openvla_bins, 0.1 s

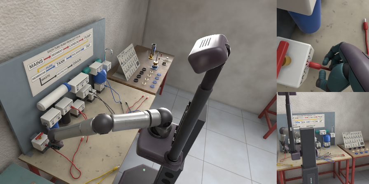R -588 371 1179, -68 69 27, 32 -5 95, 5, tips 17 34 105, 18 61 107, 6 45 69, -10 41 61, -21 39 56. Base. Camera 1161, 14 -78 -62

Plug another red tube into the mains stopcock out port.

143 122 127 133 137 132 62 128 129 129 128 128 128 128 128 128 128 128 128 128 128 128 128 128 128
